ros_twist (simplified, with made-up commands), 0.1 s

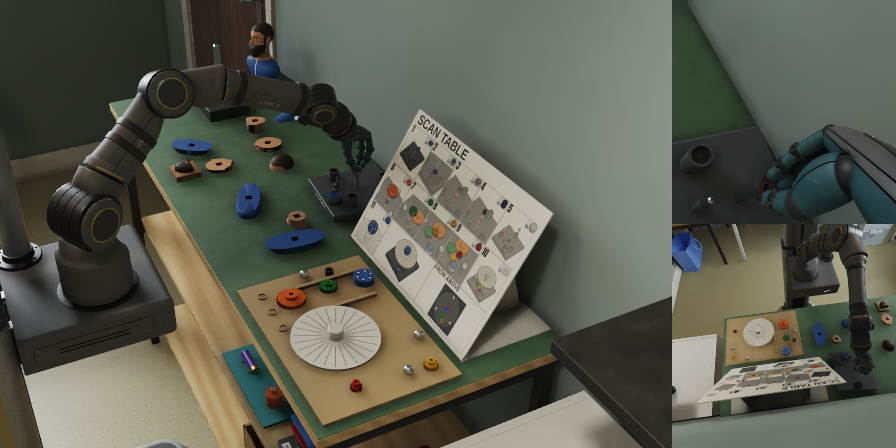R 657 106 89, 4 -2 -100, 95 31 3, 9, tips 13 28 105, 20 49 106, 5 50 105. Base. Camera -102 -1350 1037, 36 75 -56, 90 -44 0

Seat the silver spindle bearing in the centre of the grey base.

twist: {linear: {x: 0.000, y: 0.000, z: 0.000}, angular: {x: 0.00, y: 0.00, z: 0.00}}
gripper: {position: 0.007}
thumb: {thumb_x: -0.005, thumb_y: -0.020, thumb_z: 0.010}
index: {index_x: 0.000, index_y: 0.021, index_z: 0.003}
middle: {middle_x: 0.000, middle_y: 0.000, middle_z: 0.000}
cmd_vel: {linear: {x: 0.000, y: 0.000}, angular: {z: 0.00}}
